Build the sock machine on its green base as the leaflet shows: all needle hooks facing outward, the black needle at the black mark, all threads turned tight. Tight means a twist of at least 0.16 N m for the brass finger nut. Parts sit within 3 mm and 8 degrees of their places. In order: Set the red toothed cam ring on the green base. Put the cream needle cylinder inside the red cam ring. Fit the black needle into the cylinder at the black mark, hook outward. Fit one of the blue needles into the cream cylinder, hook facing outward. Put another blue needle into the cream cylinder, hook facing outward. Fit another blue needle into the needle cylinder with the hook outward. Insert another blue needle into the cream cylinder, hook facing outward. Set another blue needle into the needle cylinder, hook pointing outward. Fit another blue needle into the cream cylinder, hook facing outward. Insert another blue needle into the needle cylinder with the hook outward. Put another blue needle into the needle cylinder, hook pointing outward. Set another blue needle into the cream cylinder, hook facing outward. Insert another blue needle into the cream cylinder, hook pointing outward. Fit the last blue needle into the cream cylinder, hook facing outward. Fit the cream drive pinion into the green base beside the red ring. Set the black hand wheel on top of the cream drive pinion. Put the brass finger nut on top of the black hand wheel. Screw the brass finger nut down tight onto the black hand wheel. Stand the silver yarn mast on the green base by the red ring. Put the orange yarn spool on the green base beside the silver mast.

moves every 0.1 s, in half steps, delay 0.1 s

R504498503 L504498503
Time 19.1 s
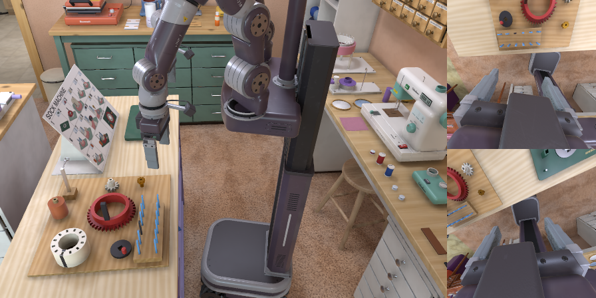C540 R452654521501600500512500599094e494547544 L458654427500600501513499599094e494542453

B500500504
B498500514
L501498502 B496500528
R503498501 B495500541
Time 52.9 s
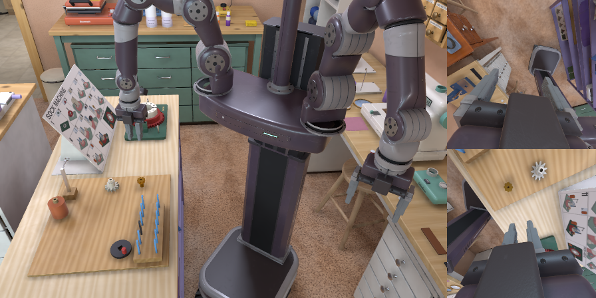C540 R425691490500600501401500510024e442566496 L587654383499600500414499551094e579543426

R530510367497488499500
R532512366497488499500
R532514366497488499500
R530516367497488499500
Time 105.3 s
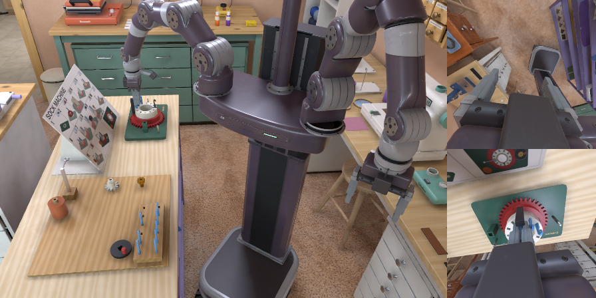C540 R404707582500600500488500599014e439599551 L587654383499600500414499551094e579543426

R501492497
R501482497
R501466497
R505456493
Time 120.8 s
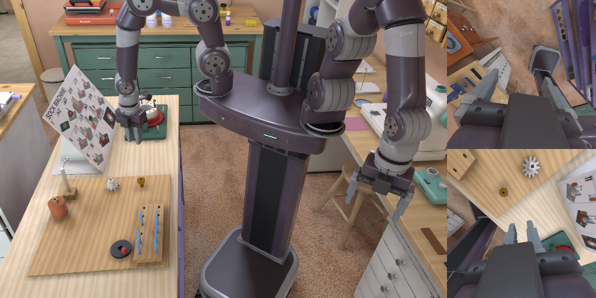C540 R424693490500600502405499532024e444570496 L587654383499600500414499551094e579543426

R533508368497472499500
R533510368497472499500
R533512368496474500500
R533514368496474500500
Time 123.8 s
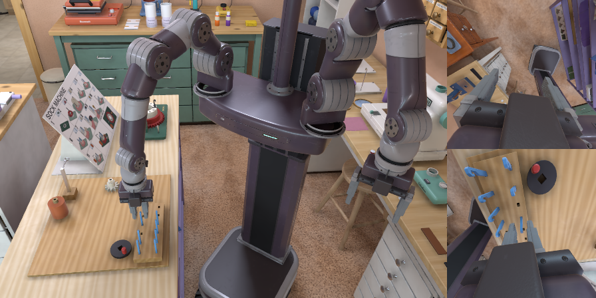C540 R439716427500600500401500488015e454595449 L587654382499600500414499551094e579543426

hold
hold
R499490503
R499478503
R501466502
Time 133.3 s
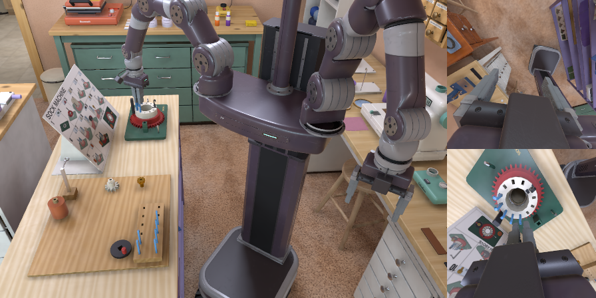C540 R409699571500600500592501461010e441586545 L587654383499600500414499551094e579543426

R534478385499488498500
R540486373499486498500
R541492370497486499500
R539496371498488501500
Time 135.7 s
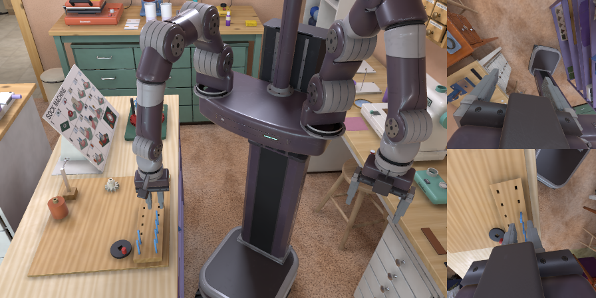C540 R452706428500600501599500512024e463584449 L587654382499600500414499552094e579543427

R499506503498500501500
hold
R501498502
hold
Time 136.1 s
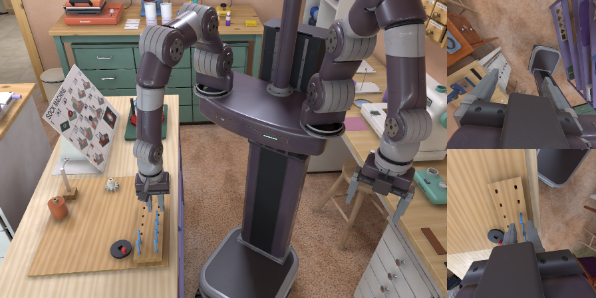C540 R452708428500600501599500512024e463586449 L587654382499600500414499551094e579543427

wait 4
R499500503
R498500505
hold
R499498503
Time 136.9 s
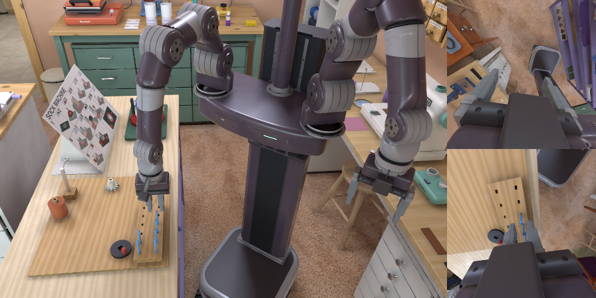C540 R452708428500600500599500512024e463586449 L587654382499600500414499551094e579543427

hold
R501502502
R499518503
R499532503
R500534504
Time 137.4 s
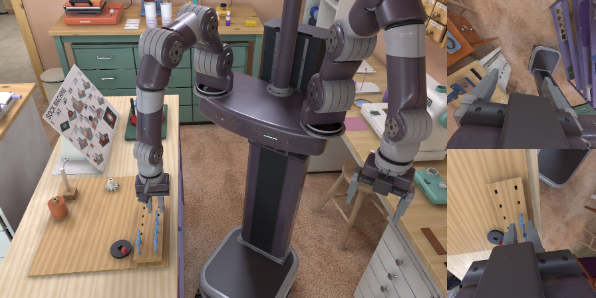C540 R452711428500600501599500512024e462587448 L587654382499600500414499551094e579543427

R499526503
R501514502
R502504504498500501476
hold
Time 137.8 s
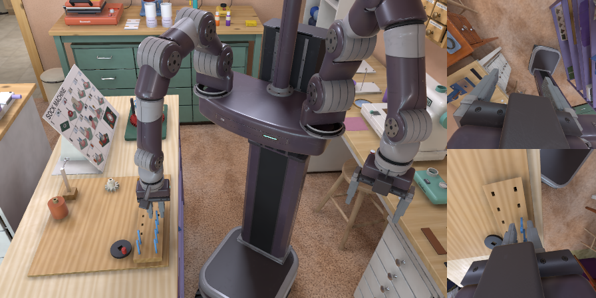C540 R452716428500600501599500512024e461593447 L587654382499600500414499552094e579543427

hold
R498498501
R498496501
R500488500
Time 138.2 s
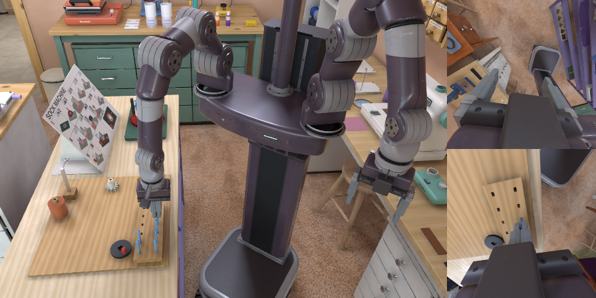C540 R452716428500600500599500512004e461593447 L587654382499600500414499551094e579543427

R500478500
R498464501
R499454507500496500500
R494450528500482500500
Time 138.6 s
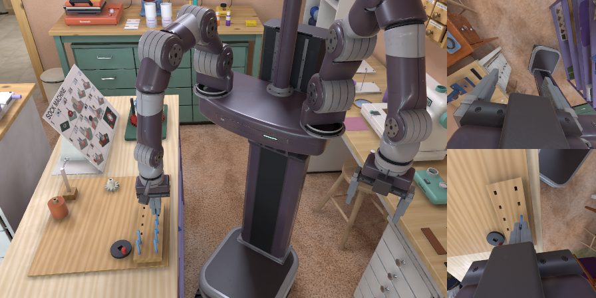C540 R452710428500600500599500512004e462589448 L587654382499600500414499551094e579543427

R485452555500468500500
R477458583500450500500
R472466605502436499500
R471472617502430499500
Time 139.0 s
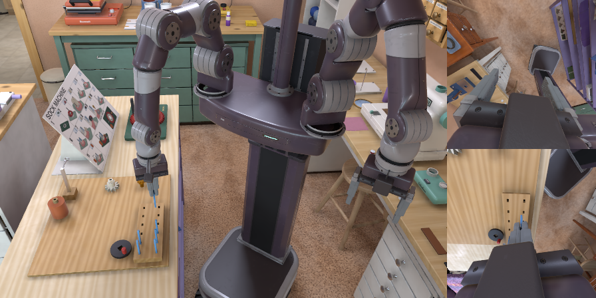C540 R448701441500600499592501540004e460579456 L587654382499600500414499552094e579543427

R469476618503430501500
R469480618504430500500
R469480618504428500500e471478581 Le500498500
R469482618503428501500e476482588
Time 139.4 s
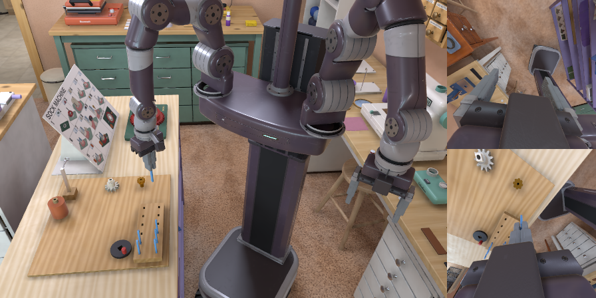C540 R442696465500600499560501580004e453572472 L587654383499600500414499551094e579543426

R470484620503428501500e480484590
R470484620502428499500e484486593
R469484618502428499500e493488595
R467484619502426499500e497490593
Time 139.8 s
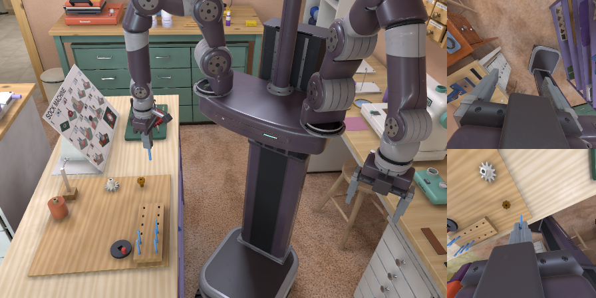C540 R436693489500600499513501599004e448568490 L587654383499600500414499551094e579543426

R471488622503426501500
R469488622503426501500
R471488622504428500500
R473490621504428500500
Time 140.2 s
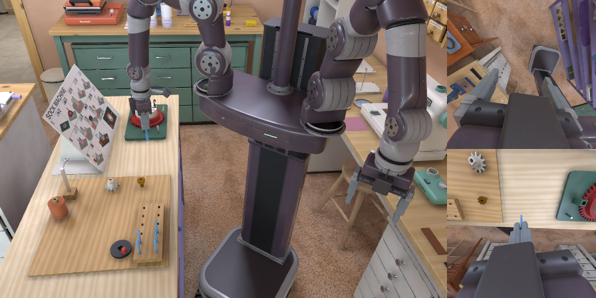C540 R429690513500600498460501592004e447566509 L587654383499600500414499551094e579542426

R472492619504428500500
R471492617504428500500
R472494619504428498500
R470496620504428498500
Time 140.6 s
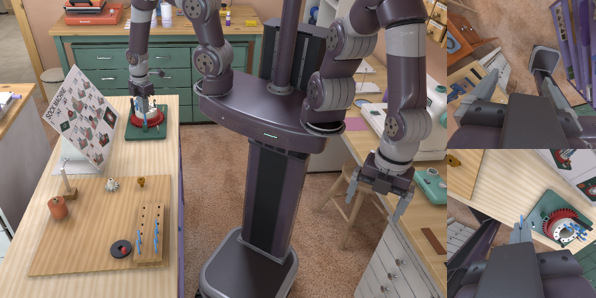C540 R423688538500600499420500559004e448567525 L587654383499600500414499551094e579542426

R469498618503428501500
R472504614503428501500
R474510609503432501500
R480520586503446501500
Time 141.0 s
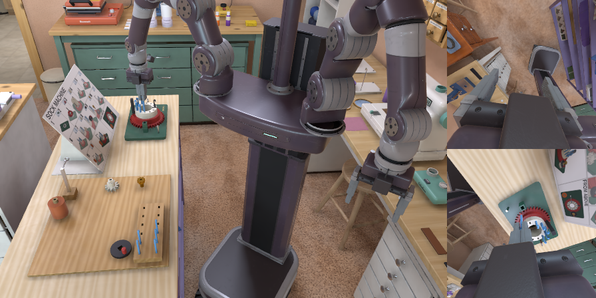C540 R417689562500600499401500512004e447573538 L587654383499600500414499551094e579542426

R486528561503464501500
R493530530503482501500
R499526507
R501516497
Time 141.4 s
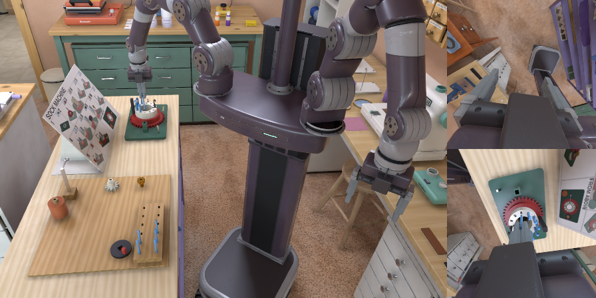C540 R414694573500600499401500489004e445581546 L587654383499600500414499551094e579542426

hold
hold
R502498499
hold
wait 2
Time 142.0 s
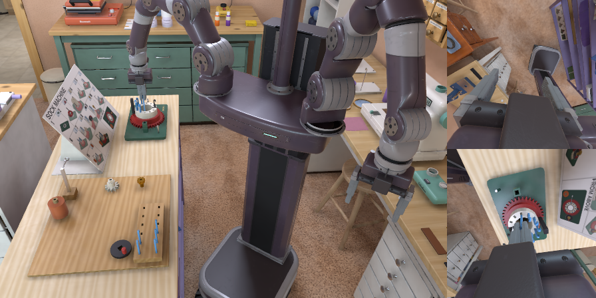C540 R414696573500600500401500489004e444583546 L587654383499600500414499551094e579542426

hold
hold
R503498496
hold
R501498497
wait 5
R501500497
R501502497
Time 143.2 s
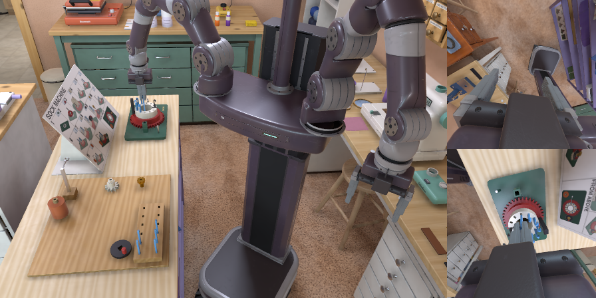C540 R414696573500600500401500489004e444582546 L587654383499600500414499551094e579542426

R502504499
R502508499
R502510499
R502508499
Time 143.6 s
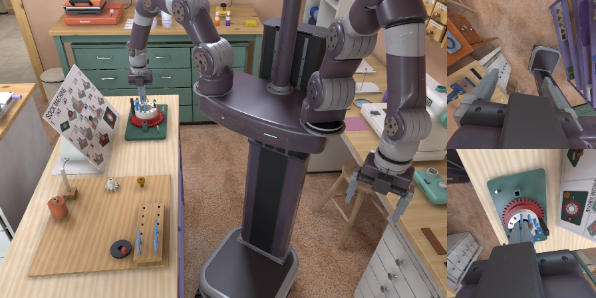C540 R414698572500600500401500489004e444583547 L587654383499600500414499551094e579542426

R500508500
R499508498
R501510497
R502510499
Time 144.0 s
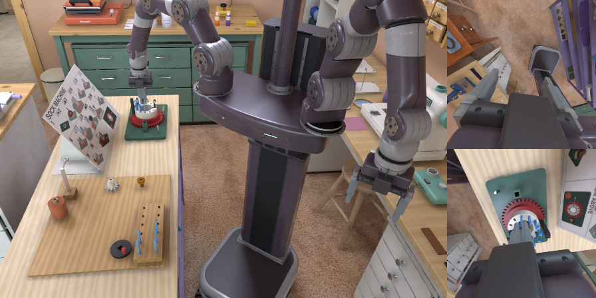C540 R414700572500600500401500489004e443585547 L587654383499600500414499551094e579542426

R502510499
R500508500
R502508499
R502508499
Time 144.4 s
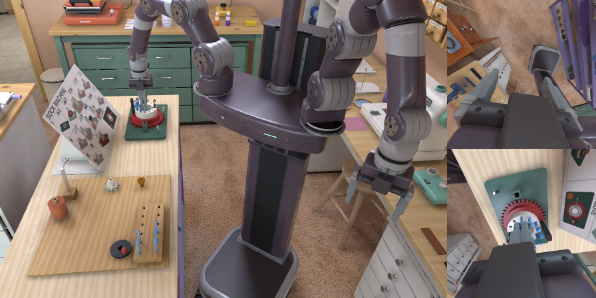C540 R414702572500600500401500489004e443587548 L587654383499600500414499551094e579542426

R502510499
R500510500
R500508500
R501508497
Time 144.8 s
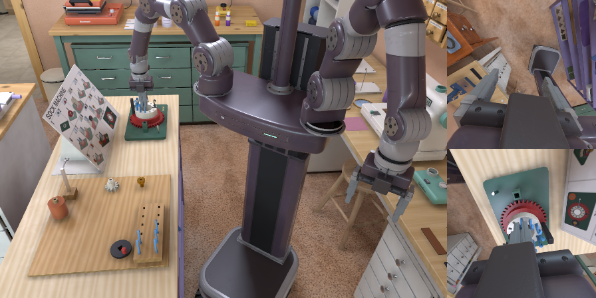C540 R414704572500600500401500489004e442589548 L587654383499600500414499551094e579542426

R501508497
R502510499
R502510499
R502508499
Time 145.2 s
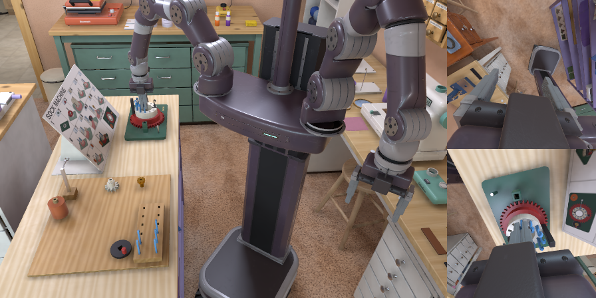C540 R414707572500600500401500489004e442591548 L587654383499600500414499551094e579542426

R502506499
hold
hold
hold
R500500500
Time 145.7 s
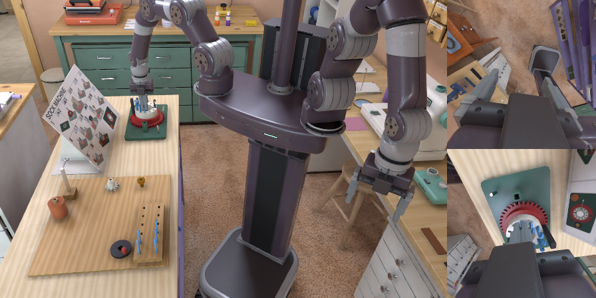C540 R414707572500600500401500489004e442591549 L587654383499600500414499551094e579542426

hold
hold
hold
R502498499
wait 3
R500498500500500500510
R500498500500500500506
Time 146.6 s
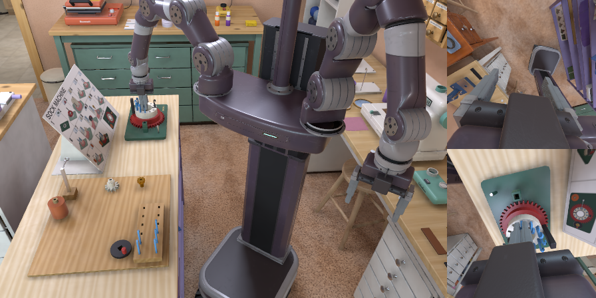C540 R414707572500600500401500489004e442591549 L587654383499600500414499551094e579542426

hold
R501494497
R501488497
R501474497
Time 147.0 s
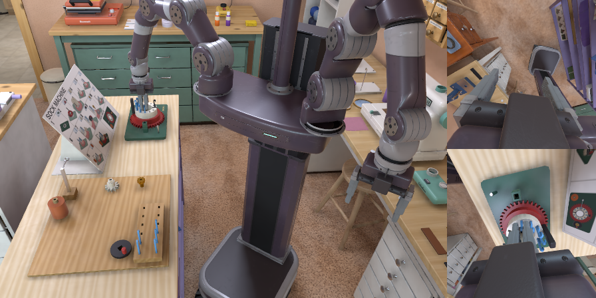C540 R414707572500600500401500489010e442591549 L587654383499600500414499551094e579542426

R502460499
R505452484
R512454456
R521464420
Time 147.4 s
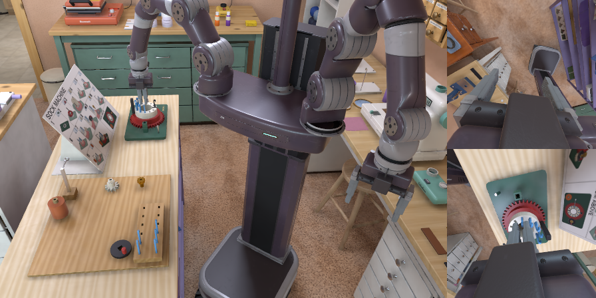C540 R415699570500600500401500489010e443585547 L587654383499600500414499551094e579542426

R529474387
R534482371
R536488366499498498500
R535494364
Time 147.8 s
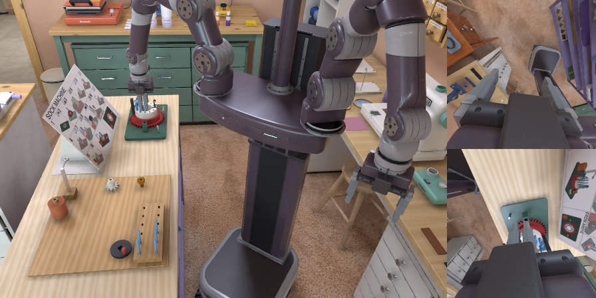C540 R421694547500600501401500489010e445574534 L587654383499600500414499551094e579542426

R535498364497500499514
R536500366
R536500366
R535502364
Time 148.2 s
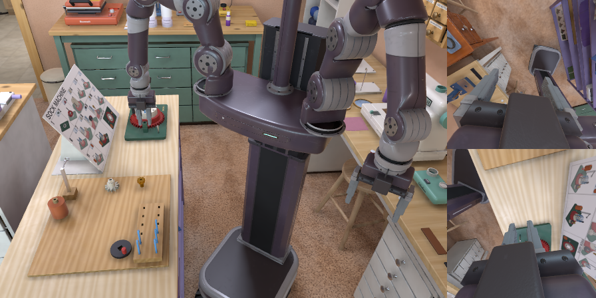C540 R428693519500600501401500489024e445570517 L587654383499600500414499551094e579542426

R537502363
R538504365e524504401 Le499500498
R537504363e532506399
R537506363e530508398
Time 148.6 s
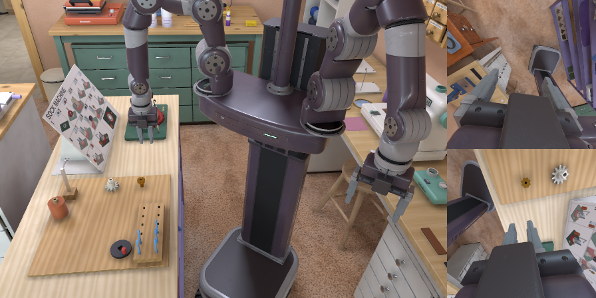C540 R434694491500600501401500488024e447569496 L587654383499600500414499551094e579542426

R539506362e527510402
R537508363e531514404
R538510365496500500500e534516412
R539512362e537522417 Le501500502
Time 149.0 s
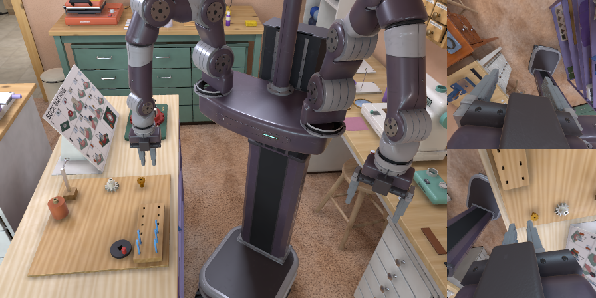C540 R442696463499600502401500489024e454571475 L587654383499600500414499551094e579542426

R538514365e534524416
R537518368496500497500e530530420
R535524369e531542427 Le500498500
R532530388
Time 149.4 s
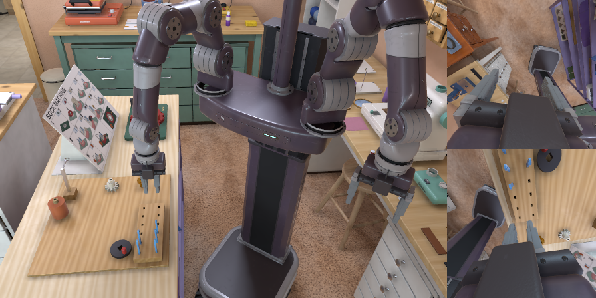C540 R449699435499600502401499488024e461576457 L587654382499600500414499552094e579542426

R523536417
R515538450
R505532479
R501522497
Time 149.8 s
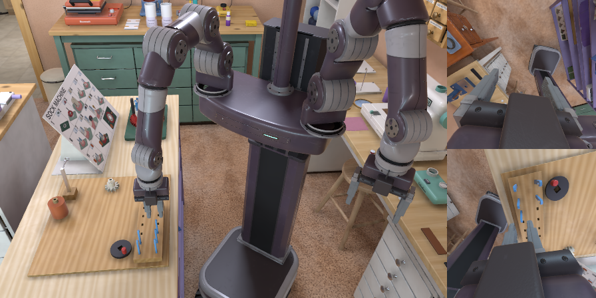C540 R453706419500600501401500488024e465586446 L587654382499600500414499552094e579542426

hold
hold
hold
hold
hold
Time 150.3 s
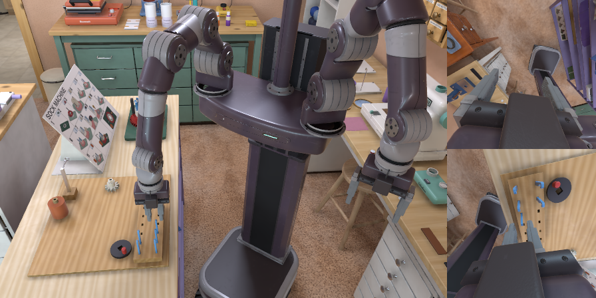C540 R453708419500600500401500488024e465588445 L587654382499600500414499551094e579542426

hold
hold
R498498505
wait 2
R501502502
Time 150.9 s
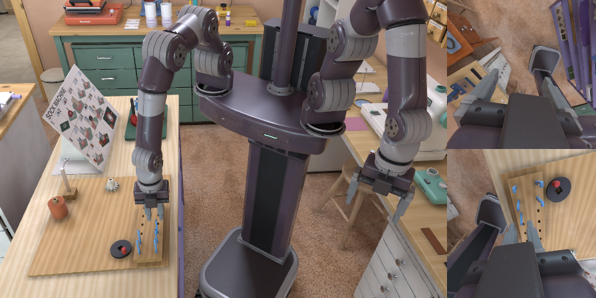C540 R453708419500600500401500488024e465588446 L587654382499600500414499551094e579542426

R500516500
R498532501
R498534501
R499526503
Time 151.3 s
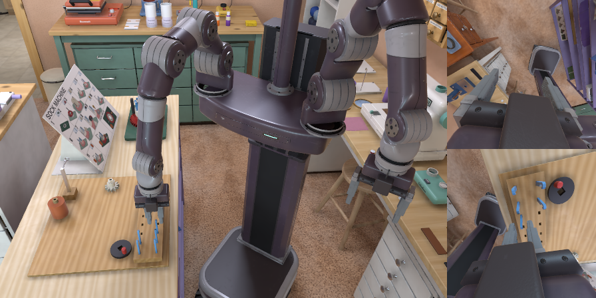C540 R453713419500600500401500488024e464591444 L587654382499600500414499551094e579542426

R501512502
R502504504500500500476
hold
hold
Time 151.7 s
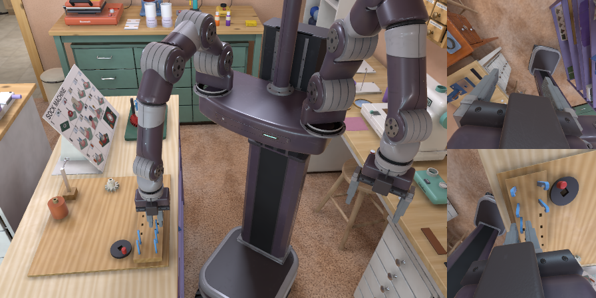C540 R453716419500600500401500488005e464595443 L587654382499600500414499551094e579542426

hold
R498496501
R499490503
R499480503
R499466503
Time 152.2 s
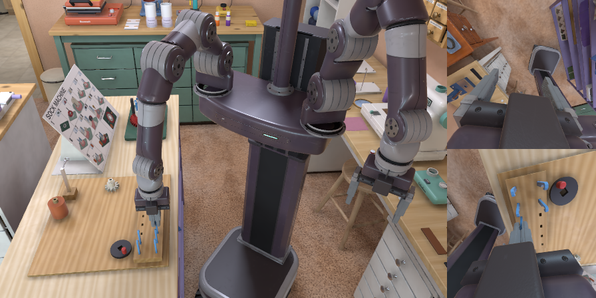C540 R453715419500600500401500488004e464594444 L587654382499600500414499551094e579542426

R498454505500502500500
R495450525500512500500
R489454555500526500500
R481458588500542500500
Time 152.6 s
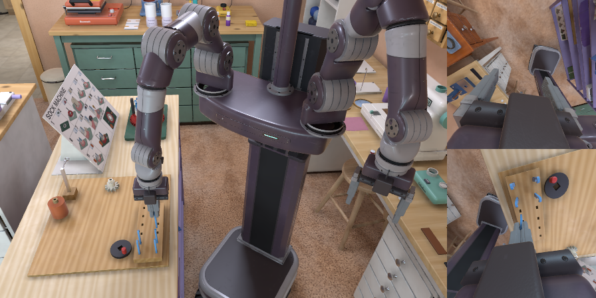C540 R452705422500600500400500494004e464586447 L587654382499600500414499551094e579542426

R475464611502552499500
R472470623502558499500
R472474628502560499500
R471480626502560499500
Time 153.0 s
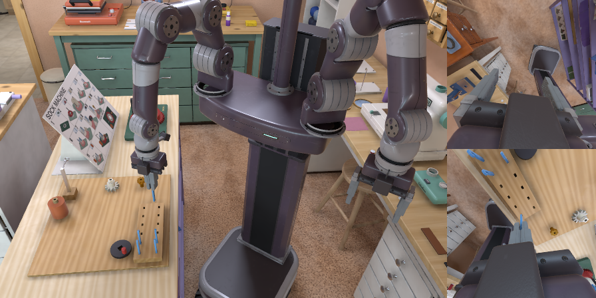C540 R447698445500600499405501532004e460576460 L587654383499600500414499551094e579542426

R472482628503560501500
R473482630503562501500
R473484630502562499500
R472486628502560499500
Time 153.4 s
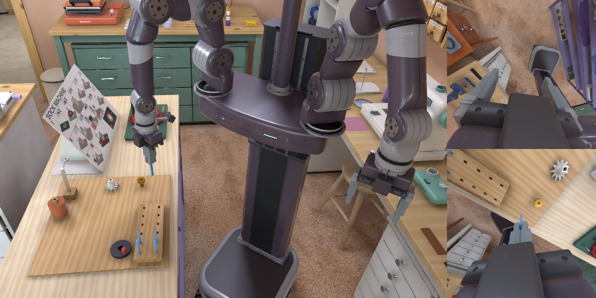C540 R441694471500600499428501569004e453570477 L587654382499600500414499551094e579542426

R473486630502560499500
R473488630503560501500
R471488631503562501500
R474490631502560499500
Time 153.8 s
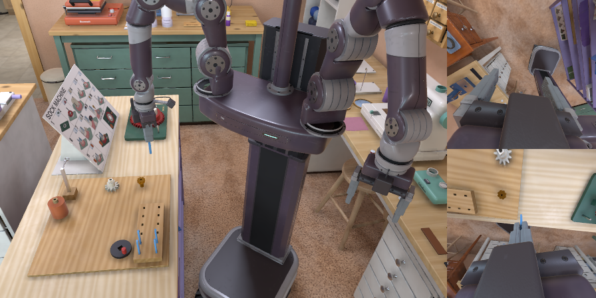C540 R435692497500600499464501593004e450567497 L587654383499600500414499551094e579542426

R473490630502560499500
R474490631504560500500
R474490631504562500500
R473492630504562498500
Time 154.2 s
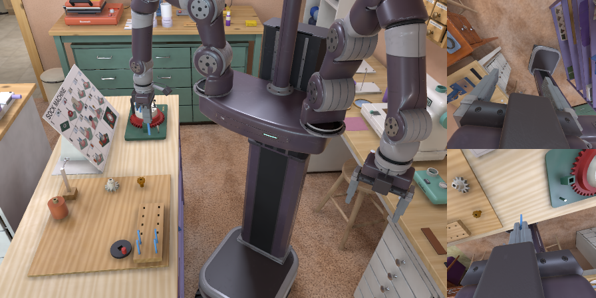C540 R430689523500600499507501600004e449566516 L587654383499600500414499551094e579542426

R475494629504560498500
R475496629504560498500
R474498627503562501500
R473504625503560501500
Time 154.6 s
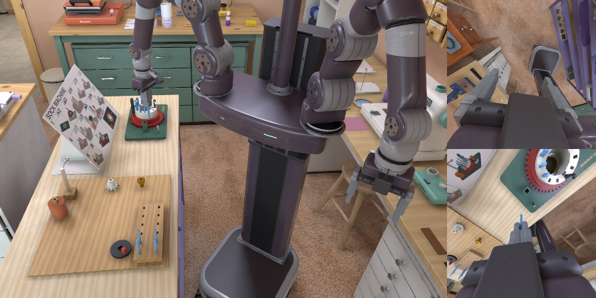C540 R424688550500600499549501587004e449569531 L587654383499600500414499551094e579542426

R475510620503556501500
R481520597502546499500
R486528567502532499500
R495530534503518501500
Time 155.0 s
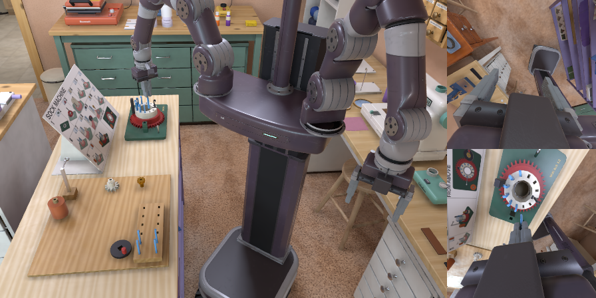C540 R419691572500600499577501563004e448576544 L587654383499600500414499551094e579542426

R498526510
R500516500
hold
hold
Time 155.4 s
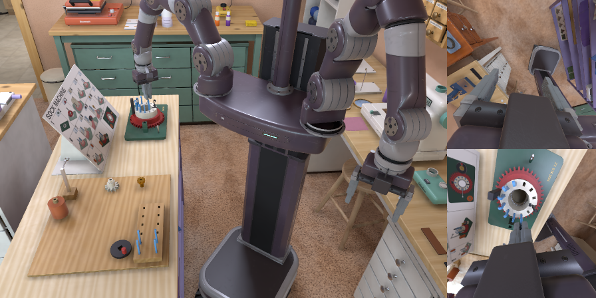C540 R419696575500600500580500559004e447582548 L587654383499600500414499551094e579542426

hold
hold
hold
hold
R503498496
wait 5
